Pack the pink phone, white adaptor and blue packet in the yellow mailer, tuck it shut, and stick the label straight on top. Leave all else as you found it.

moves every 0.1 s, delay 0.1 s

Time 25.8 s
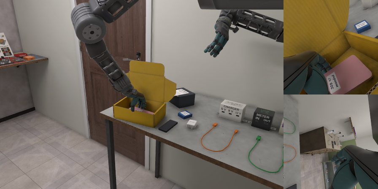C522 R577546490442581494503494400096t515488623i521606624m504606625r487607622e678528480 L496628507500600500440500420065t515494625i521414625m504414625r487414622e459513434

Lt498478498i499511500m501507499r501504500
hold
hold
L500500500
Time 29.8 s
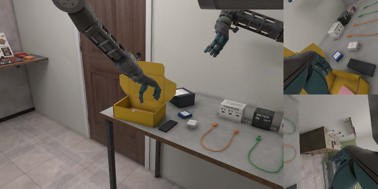C522 R577546490442581494503494400096t515488623i521606624m504606625r487607622e678528480 L512603488498598518407505464063t515491625i521413625m504414625r488414622e447489432

L546502476511526501500t500498500i500501500m500501500
L549505480511525501500t500505500m500499500
L552507484511525501500
L553510488511525501500
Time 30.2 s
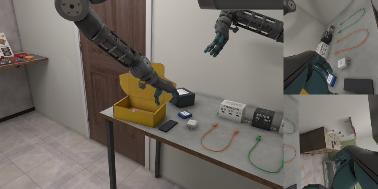C522 R577546490442581494503494400096t515488623i521606624m504606625r487607622e678528481 L532604479506594533400506502057t515487625i521415626m504416625r488414622e450497431

L552513492511524501500t500502500
L548514497509521500500
L540513500507517500500e523531510
L523508501504510501500
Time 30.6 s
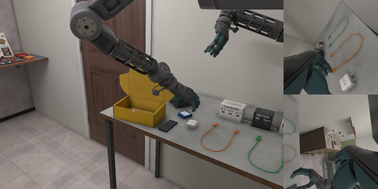C522 R577546490442581494503494400096t515488623i521606624m504606625r487607622e678528481 L554608476519588543407502536062t515491625i521415626m504414625r488414622e459512433

L508503499
L500500500500501500500
hold
hold
